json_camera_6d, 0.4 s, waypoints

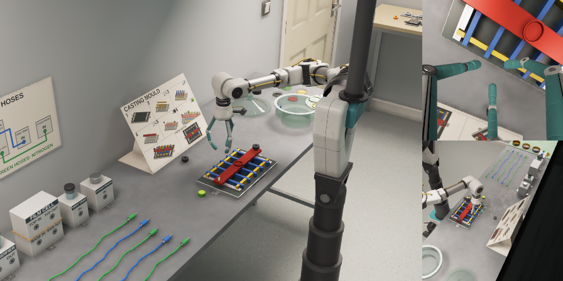R 49 29 2360, 0 87 50, -56 41 -72, 47, tips 0 -30 199, 26 15 199, -26 15 199. Base. Camera 1298, 0 -86 -51
{"arm": {"position": [0.049, 0.029, 2.360], "rotation": [0.826, 0.280, -0.488, -0.563, 0.414, -0.715], "gripper": 0.047, "thumb": [0.000, -0.030, 0.199], "index": [0.026, 0.015, 0.199], "middle": [-0.026, 0.015, 0.199]}, "base": [0.000, 0.000, 0.000]}

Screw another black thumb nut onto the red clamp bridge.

{"arm": {"position": [-0.098, 0.035, 2.382], "rotation": [0.968, 0.133, -0.214, -0.252, 0.491, -0.834], "gripper": 0.047, "thumb": [0.000, -0.030, 0.199], "index": [0.026, 0.015, 0.199], "middle": [-0.026, 0.015, 0.199]}, "base": [0.000, 0.000, 0.000]}
